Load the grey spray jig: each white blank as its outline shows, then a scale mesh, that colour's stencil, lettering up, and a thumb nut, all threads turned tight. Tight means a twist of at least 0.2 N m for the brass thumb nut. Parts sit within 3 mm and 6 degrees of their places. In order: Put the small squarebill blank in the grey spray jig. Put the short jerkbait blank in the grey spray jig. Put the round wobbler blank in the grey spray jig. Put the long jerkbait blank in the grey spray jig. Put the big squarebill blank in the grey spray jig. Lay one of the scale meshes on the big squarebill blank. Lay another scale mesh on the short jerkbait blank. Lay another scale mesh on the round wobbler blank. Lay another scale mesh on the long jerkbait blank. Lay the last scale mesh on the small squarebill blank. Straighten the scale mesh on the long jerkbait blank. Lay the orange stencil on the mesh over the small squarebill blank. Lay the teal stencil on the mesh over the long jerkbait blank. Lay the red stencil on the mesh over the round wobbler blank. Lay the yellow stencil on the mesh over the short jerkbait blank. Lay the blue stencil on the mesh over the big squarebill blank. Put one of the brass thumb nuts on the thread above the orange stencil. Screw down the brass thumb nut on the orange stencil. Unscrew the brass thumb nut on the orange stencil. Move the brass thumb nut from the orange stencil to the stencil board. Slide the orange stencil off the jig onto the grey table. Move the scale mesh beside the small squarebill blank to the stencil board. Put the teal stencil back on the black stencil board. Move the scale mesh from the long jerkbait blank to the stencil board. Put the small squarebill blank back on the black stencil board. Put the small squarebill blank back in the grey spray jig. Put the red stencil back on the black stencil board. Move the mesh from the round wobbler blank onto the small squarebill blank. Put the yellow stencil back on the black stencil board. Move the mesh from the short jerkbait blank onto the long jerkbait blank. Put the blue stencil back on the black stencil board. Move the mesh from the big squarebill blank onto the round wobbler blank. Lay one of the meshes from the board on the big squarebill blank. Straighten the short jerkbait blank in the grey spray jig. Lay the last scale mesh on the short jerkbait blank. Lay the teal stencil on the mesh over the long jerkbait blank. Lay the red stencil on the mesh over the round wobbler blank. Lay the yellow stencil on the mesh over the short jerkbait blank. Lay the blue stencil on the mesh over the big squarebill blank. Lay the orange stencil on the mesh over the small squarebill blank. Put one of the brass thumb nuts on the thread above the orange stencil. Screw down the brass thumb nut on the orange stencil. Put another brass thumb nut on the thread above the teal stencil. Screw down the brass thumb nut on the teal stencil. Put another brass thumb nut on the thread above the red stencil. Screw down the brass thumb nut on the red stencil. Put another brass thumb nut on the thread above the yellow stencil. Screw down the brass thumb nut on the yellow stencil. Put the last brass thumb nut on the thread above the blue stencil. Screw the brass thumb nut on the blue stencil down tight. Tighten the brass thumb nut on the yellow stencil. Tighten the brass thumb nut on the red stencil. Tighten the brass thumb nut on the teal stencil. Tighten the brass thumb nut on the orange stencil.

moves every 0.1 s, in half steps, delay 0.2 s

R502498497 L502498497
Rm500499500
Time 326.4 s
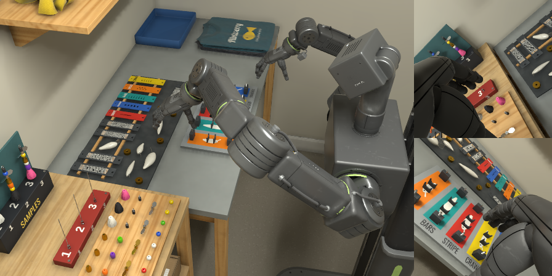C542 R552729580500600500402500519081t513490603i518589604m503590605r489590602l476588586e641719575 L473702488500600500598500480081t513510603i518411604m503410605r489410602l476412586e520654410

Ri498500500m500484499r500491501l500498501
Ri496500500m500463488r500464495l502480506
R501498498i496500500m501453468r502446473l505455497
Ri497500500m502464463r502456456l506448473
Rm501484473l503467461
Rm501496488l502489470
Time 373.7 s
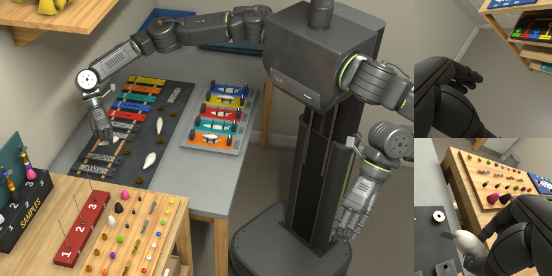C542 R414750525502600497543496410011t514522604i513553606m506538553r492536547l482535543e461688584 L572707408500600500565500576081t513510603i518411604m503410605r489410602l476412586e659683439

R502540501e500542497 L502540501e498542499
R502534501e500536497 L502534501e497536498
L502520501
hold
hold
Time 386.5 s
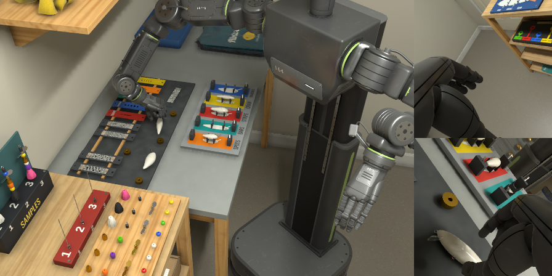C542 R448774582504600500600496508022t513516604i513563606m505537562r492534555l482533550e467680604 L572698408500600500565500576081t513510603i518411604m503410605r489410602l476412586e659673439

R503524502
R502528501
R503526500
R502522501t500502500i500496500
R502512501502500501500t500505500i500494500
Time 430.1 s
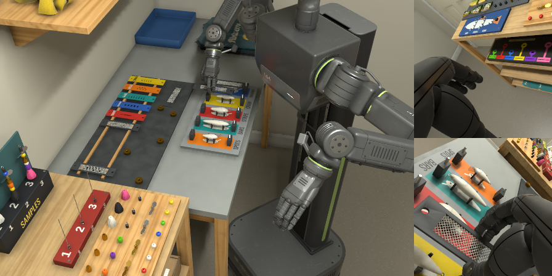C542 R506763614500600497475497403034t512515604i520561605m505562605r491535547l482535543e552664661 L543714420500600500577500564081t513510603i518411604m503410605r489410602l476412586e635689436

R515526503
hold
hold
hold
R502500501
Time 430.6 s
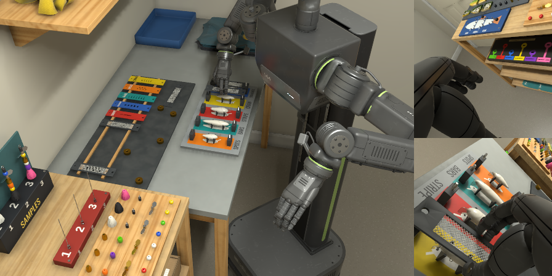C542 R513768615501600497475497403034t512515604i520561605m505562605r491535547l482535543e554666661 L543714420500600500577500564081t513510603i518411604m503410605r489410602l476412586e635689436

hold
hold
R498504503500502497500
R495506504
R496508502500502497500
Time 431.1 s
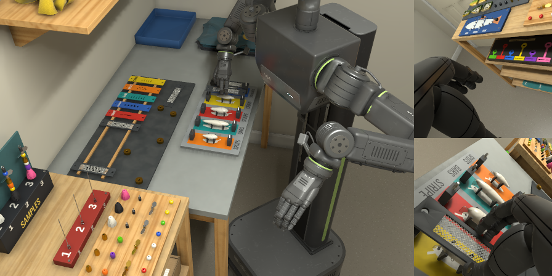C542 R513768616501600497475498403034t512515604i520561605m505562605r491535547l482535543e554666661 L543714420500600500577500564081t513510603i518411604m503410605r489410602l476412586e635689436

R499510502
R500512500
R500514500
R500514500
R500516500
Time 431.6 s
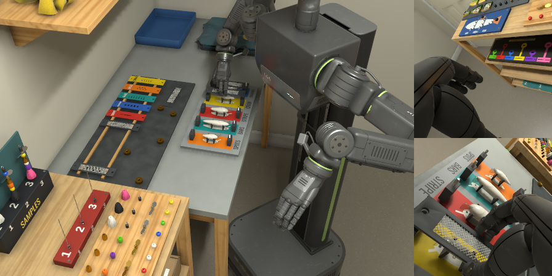C542 R512770616502600497474498404034t512515604i520561605m505562605r491535547l482535543e553668662 L543714420500600500577500564081t513510603i518411604m503410605r489410602l476412586e635689436

R499516502
R499514502t501509499i500495499m500496499r500501500
R500510500t500503500i500498500m500498500r500501500
R500504500500500497500t500499500i500501500m500501500r500499500
Rt500499500r500499500
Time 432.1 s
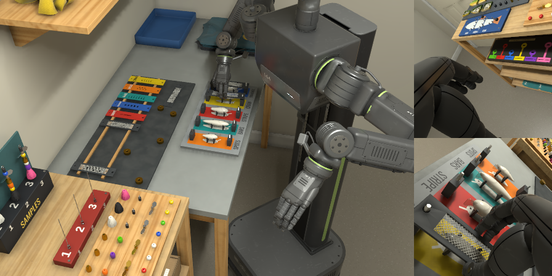C542 R512773616502600497474498404034t512515605i520561605m505562606r491536547l482535543e551670663 L543714419500600500577500564081t513510603i518411604m503410605r489410602l476412586e635689436

Rt500498500i500502500m500502500
Rt500498500i500503500m500503500
Rt500495500i500506500m500506500r500500501l500499501
Ri500506500m500506500l500500502
Rr500499505l500499503
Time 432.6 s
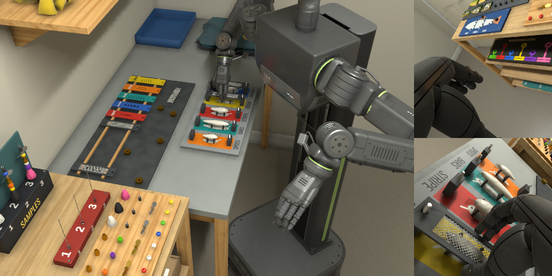C542 R512773616504600497474498404040t512512605i520565606m505565606r491535547l482535543e551670663 L543714420500600500577500564081t513510603i518411604m503410605r489410602l476412586e635689436

Rt501499500r500499504l501498503
Rl501499504
R498502499r500500502l500500503
hold
Rr500500502
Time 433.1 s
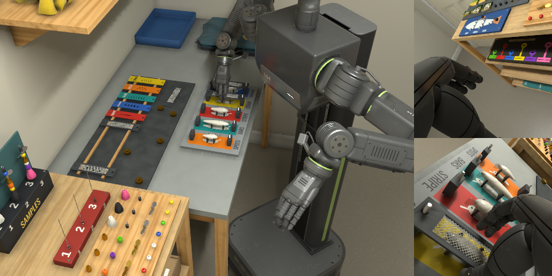C542 R512773616504600497474498404049t512509605i520570606m505570606r492534552l482533548e550671663 L543714420500600500577500564081t513510603i518411604m503410605r489410602l476412586e635689436

Rl500500501
Rr500500502
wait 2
R499488502l501499500e501488498
R499476502e508476496
R500454500e520458490
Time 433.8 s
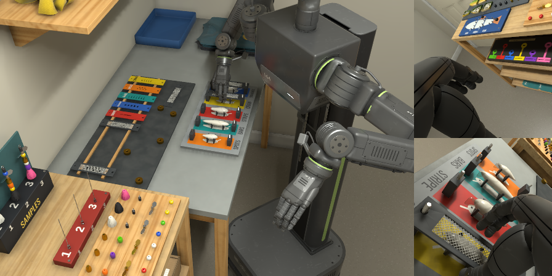C542 R512774616504600497474498404049t513509605i520570606m505570606r492534555l482533550e550670663 L543714420500600500577500564081t513510603i518411604m503410605r489410602l476412586e635689436

R501440498e529450484
R500440500e527450483
R500454500
R500472500
hold
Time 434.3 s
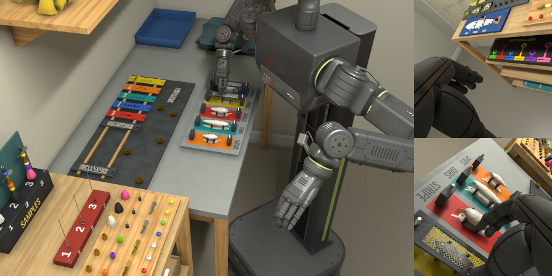C542 R512763616504600497474498404049t513509605i520570606m505570606r492534555l482533550e554661660 L543714419500600500577500564081t513510603i518411604m503410605r489410602l476412586e635689436

hold
hold
hold
B500500505
B500500518
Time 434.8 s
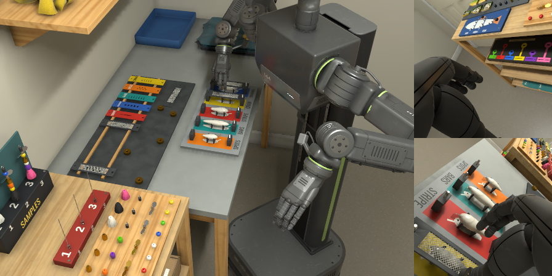C542 R512761616504600497474498404049t513509605i520570606m505570606r492534555l482533550e555660659 L543714420500600500577500564081t513510603i518411604m503410605r489410602l476412586e635689436

B500500536
B500500550
B500500557
B500500557
B500500550
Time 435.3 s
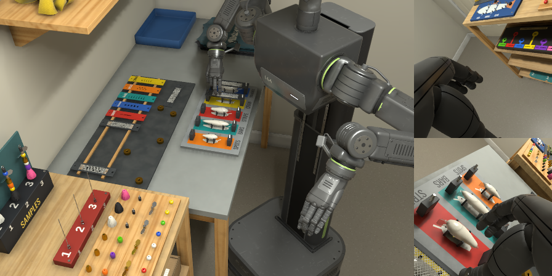C542 R504761606504600497488498401049t513509605i520570606m505570606r492534555l482533550e540660655 L562714416500600500567500574081t513510603i518411604m503410605r489410602l476412586e650689445

B500500535
B500500517
hold
hold
hold
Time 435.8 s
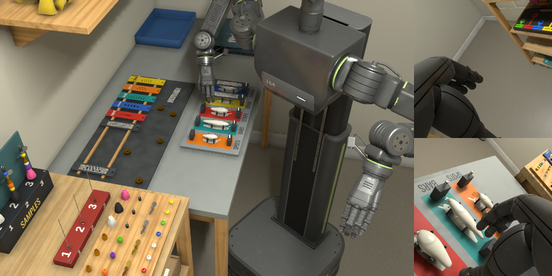C542 R498761597504600498499498400049t513509605i520570606m505570606r492534555l482533550e529660650 L578714415500600500558500581081t513510603i518411604m503410605r489410602l476412586e662689454

hold
R500488500
R500478500e503478492
R494478495
R484484488
R460494473500502500500
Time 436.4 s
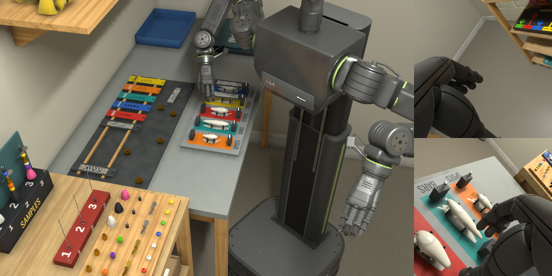C542 R498759597504600498499498400049t513509605i520570606m505570606r492534555l482533550e529658650 L577714415500600500559500581081t513510603i518411604m503410605r489410602l476412586e662689454

R435500457
R406504436499504502500
R386506422499506502500
R375508413500508503500
R371508408500510503500e358526457
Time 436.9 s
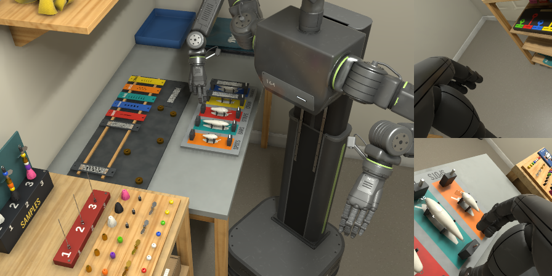C542 R486758589504600498497498400049t513509605i520570606m505570606r492534555l482533550e512660649 L578714415500600500559500581081t513510603i518411604m503410605r489410602l476412586e662689454

R371506405499510504500e368530450
R371506405498512503500
R370506407499512504500
R370506407499512504500
R370506407499512504500
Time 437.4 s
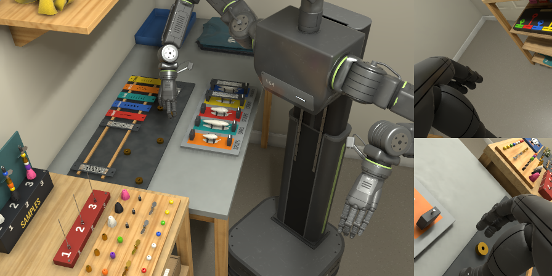C542 R458760570504600498491499400049t513509605i520570606m505570606r492534555l482533550e484668638 L577714415500600500559500581081t513510603i518411604m503410605r489410602l476412586e662688454

R370506410499512504500
R369506411499512504500
R369504411499512504500
R369504411501512506500
R371506412501512506500
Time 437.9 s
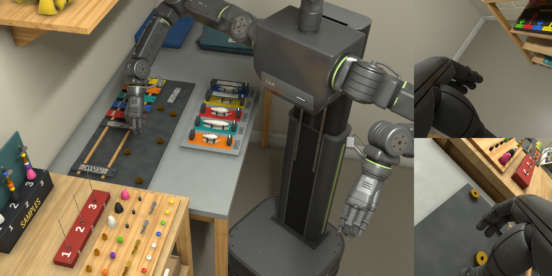C542 R431761549502600498483498401049t513509605i520570606m505570606r492534555l482533550e469687625 L577714415500600500559500581081t513510603i518411604m503410605r489410602l476412586e662688454

R371512412502510504500
R376520416502508504500
R394534427502506504500
R421546445500506503500
R454550468
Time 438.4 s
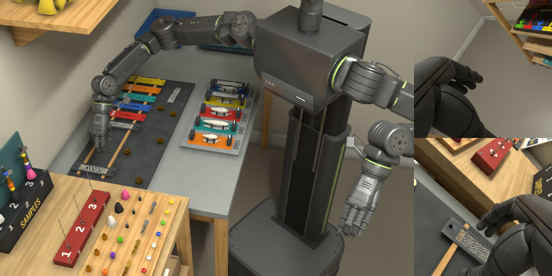C542 R403764530501600498476498403049t513509605i520570606m505570606r492534555l482533550e458705600 L577714415500600500559500581081t513510603i518411604m503410605r489410602l476412586e662688454

R479546487
R494530498
R499514502
R499504502500500503500
hold
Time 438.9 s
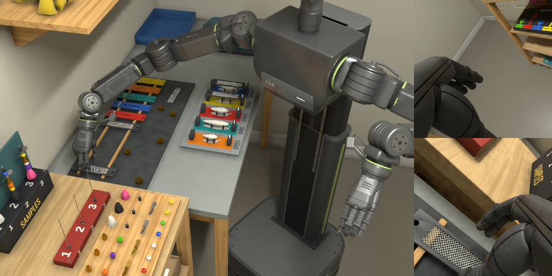C542 R395773524500600498474498403049t513509605i520570606m505570606r492534555l482533550e458710588 L577714415500600500559500581081t513510603i518411604m503410605r489410602l476412586e662689454

hold
R502498501
R503502502
R504510501
R504520501
R504526501
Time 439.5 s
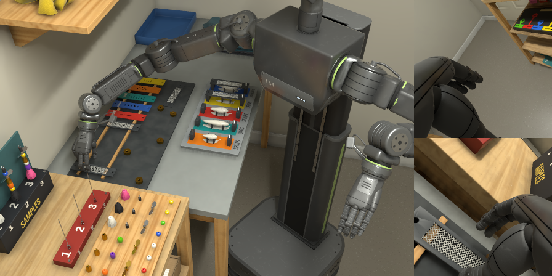C542 R395774524499600498474498403049t513509605i520570606m505570606r492534555l482533550e458711588 L577714415500600500559500581081t513510603i518411604m503410605r489410602l476412586e662689454

R503528502
R503526502
R502518501
R502512501
Rt500505500i500495500m500494500
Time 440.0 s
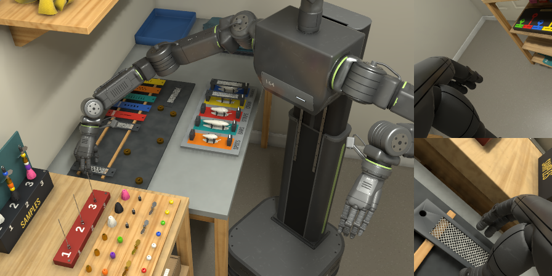C542 R395780524499600498474498403049t513509605i520570606m505570606r492534555l482533550e459713586 L577714415500600500559500581081t513510603i518411604m503410605r489410602l476412586e662689454

R502502501501500498500
R502500501500500497500i500495500
Rt500504500i500495500m500494500
Rt500504500i500494500m500494500
Rt500504500i500494500m500494500
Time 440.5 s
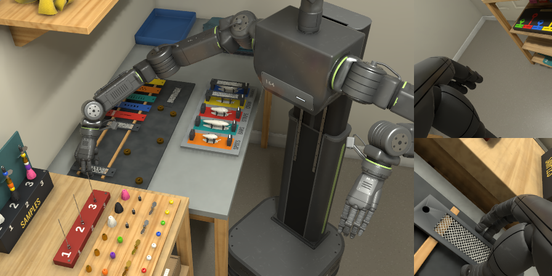C542 R395781524500600498474498403039t513513605i520565606m505564606r492534555l482533550e459714584 L577714415500600500559500581081t513510603i518411604m503410605r489410602l476412586e662689454

Rt500502500i500498500m500498499
Rt500507499i499498499m500497498r500500499
Rt501512498i499496499m500495498r500500497l500500498
Rt501514497i499494498m500494498
Rl501500498
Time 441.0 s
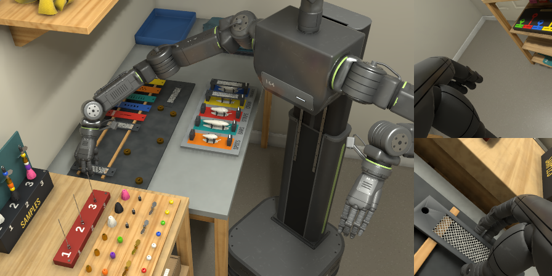C542 R395781524501600498474498403035t513514605i520561606m505561605r492534555l482533549e459714584 L577714415500600500559500581081t513510603i518411604m503410605r489410602l476412586e662689454

Rt500513498i500493499m500493498r500500498l501501498
Rr500500498
R503496502r500500498l500500498
hold
Rr500500498l500500498
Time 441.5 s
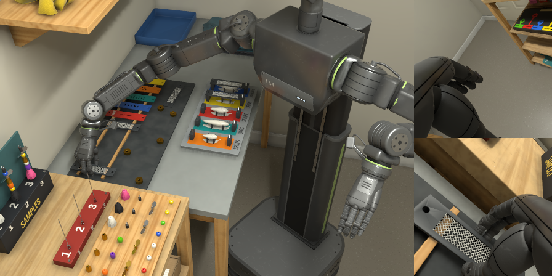C542 R395781524501600498474498403034t512515605i520561605m505561605r492534551l483533546e459714585 L577714415500600500559500581081t513510603i518411604m503410605r489410602l476412586e662689454

hold
hold
R502488501t502514497r500501498l500501499
R502472501
R507448500
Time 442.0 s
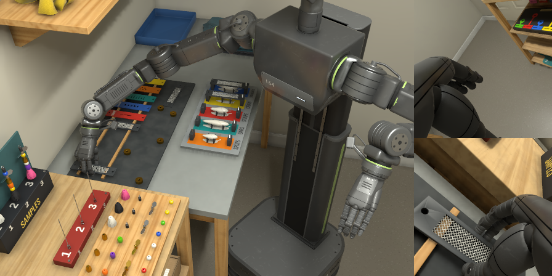C542 R396780524501600498474498403034t512515605i520561606m505561605r492534549l482534544e459714585 L577714415500600500559500581081t513510603i518411604m503410605r489410602l476412586e662689454

R517428500
R540426502
R563436502
R586458501e509460576
R594476500
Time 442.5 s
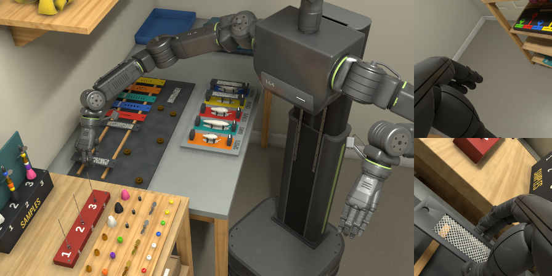C542 R401768524500600498474498403034t513515604i520561606m505561605r492534548l482534543e458707596 L577714415500600500559500581081t513510603i518411604m503410605r489410602l476412586e662689454

R583490499
R560496499
R536498499
hold
hold
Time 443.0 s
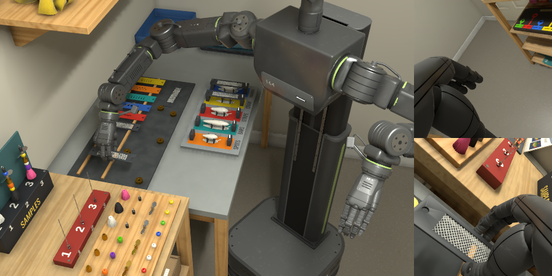C542 R416765524500600498474498403034t513515604i520561606m505561605r492534548l482534543e460702607 L577714415500600500559500581081t513510603i518411604m503410605r489410602l476412586e662689454

hold
hold
R500494503 L502496501
R502484501e498486499 L502484501e498486499
R502468501e498468499 L502468501e498470499
R502450501e498454499 L502450501e498454499
